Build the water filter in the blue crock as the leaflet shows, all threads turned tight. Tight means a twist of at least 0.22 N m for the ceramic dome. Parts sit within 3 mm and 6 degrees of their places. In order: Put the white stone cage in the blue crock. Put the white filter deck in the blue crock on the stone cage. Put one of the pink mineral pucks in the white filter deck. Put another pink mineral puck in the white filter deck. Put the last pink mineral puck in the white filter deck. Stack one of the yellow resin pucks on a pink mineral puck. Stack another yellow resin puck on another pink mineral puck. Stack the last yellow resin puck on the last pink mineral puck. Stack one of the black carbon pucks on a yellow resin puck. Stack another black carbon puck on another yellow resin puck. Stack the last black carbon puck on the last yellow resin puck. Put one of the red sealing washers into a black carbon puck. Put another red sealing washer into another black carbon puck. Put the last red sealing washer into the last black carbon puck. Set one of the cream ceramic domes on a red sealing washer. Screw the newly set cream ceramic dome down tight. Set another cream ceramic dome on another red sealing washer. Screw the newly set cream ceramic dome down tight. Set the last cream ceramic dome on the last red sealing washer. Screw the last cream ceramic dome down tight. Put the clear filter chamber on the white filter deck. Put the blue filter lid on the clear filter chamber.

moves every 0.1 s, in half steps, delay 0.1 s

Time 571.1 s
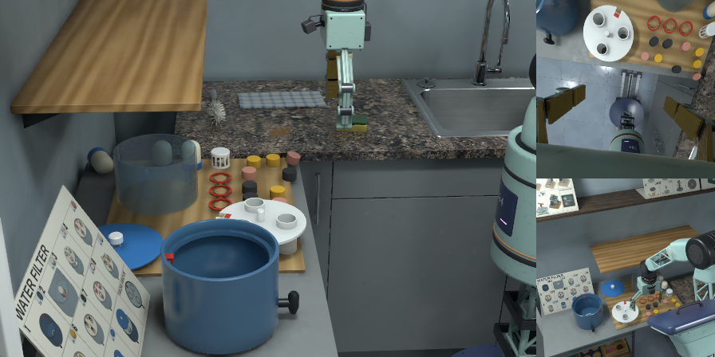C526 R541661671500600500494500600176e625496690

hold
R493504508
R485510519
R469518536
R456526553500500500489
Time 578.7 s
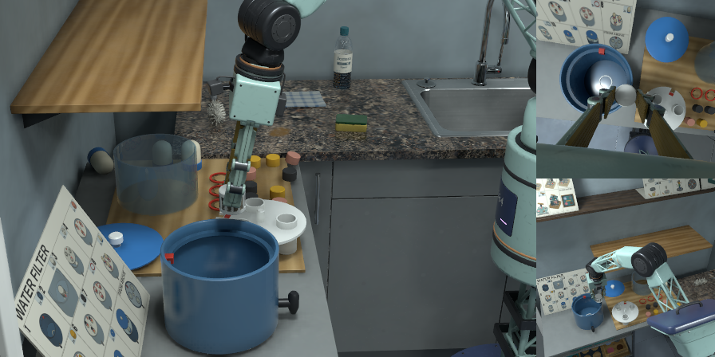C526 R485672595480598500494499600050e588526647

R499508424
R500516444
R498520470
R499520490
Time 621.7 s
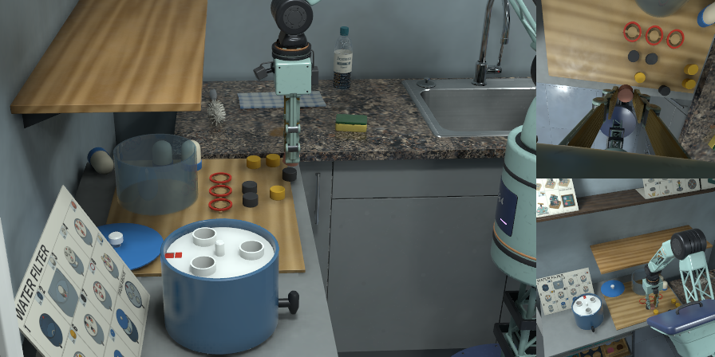C526 R516693691502600504495496600037e587516693

R489474373495498492500
R491474373495500492500
R491476373495500492500
R491476373495500490500
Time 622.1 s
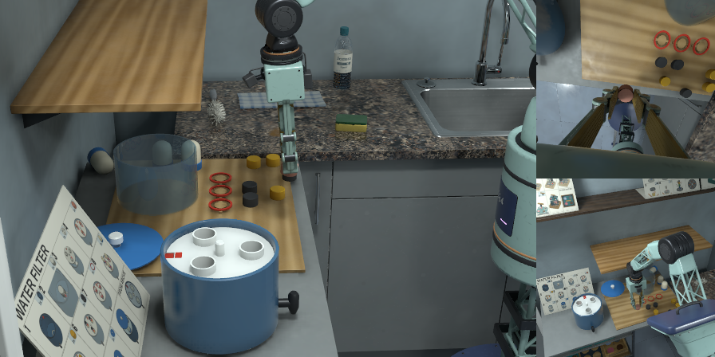C526 R513686663508600504494497600037e586518678

R487476373495500490500
R485478373495500492500
R483478375495500492500
R479480374495500492500
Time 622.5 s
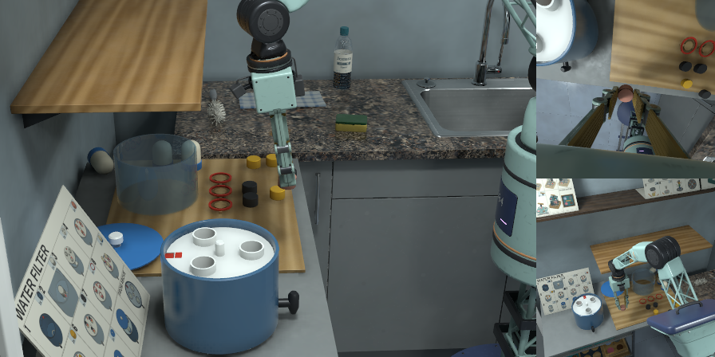C526 R511680632515599503494497600037e584523664

R471484374494500494500
R467488375496502496500
R460490379496502498500
R456494385494500498500
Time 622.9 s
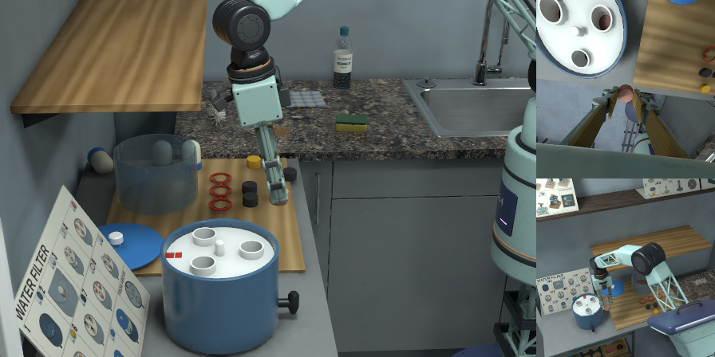C526 R505675605520598503494498600037e578533650

R457502399
R460510413
R468520434
R475528454
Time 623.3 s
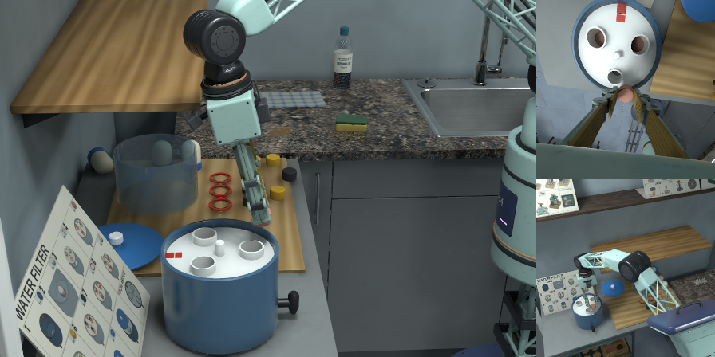C526 R497675583522597503494498600037e571547637

R486528475
R493522489
R498512498
hold
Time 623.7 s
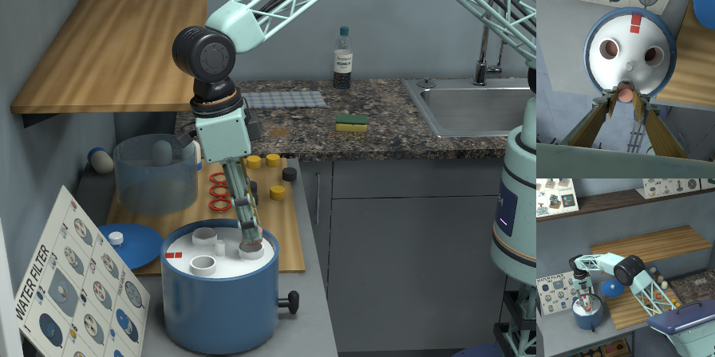C526 R493680577522598502494500600037e568553633

R500500502
hold
hold
hold
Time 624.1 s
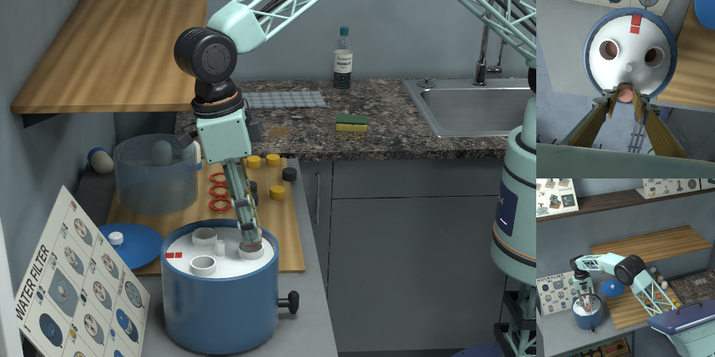C526 R493681577521598501494500600037e568552634

R500502500
R500504498
R500506498
R500508500
R500510500
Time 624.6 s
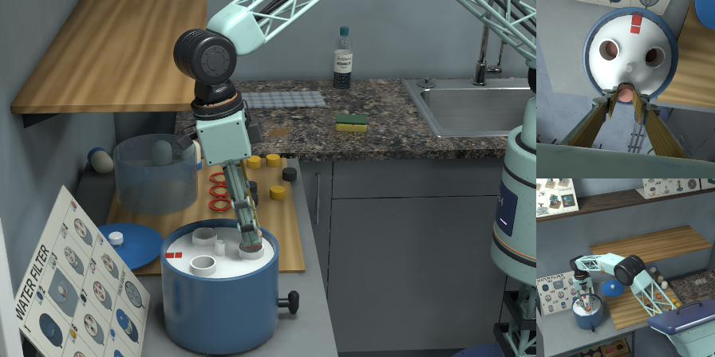C526 R493681576521598501494500600037e567553633

R500510500
R500510500
R500510500
R500508500
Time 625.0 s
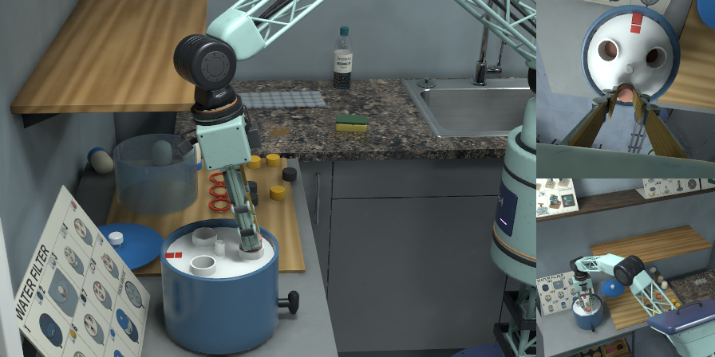C526 R493684576522598501494500600037e567554633

hold
hold
hold
hold
R500500500502500500516
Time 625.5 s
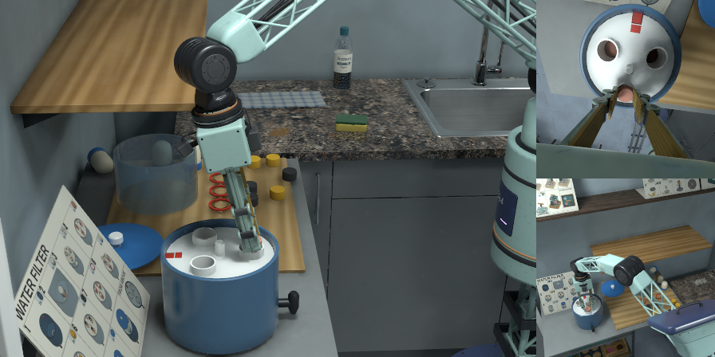C526 R493685576521598501494500600037e567554633

hold
R500500500500500500500
hold
hold
